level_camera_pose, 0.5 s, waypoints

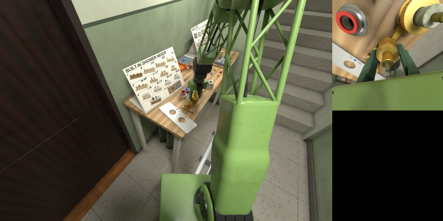R 194 589 627, 0 100 0, 96 0 27, 50. Camera 641, 0 75 66, 100 0 0
R548647407500600500596500527050

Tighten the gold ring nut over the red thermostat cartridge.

R548647407500600500596500527065
